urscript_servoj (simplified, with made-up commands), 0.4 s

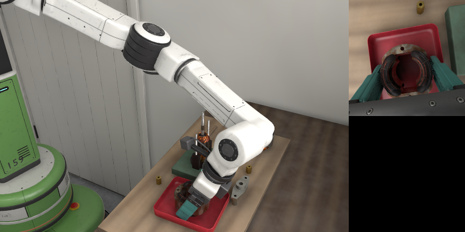R joints -35 65 91 37 -85 -95 -20, 838 79 43, -44 -13 -89, -29 96 0, 83. Torso joints 527. Camera 1235 -386 677, -58 61 -54, 74 68 -3
servoj([-0.6068, 1.1431, 1.5853, 0.6427, -1.4856, -1.6659, -0.3536])
rq_move(30)
set_torso([0.527])

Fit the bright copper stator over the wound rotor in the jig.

servoj([-0.6167, 1.1511, 1.5819, 0.6642, -1.4855, -1.6777, -0.3652])
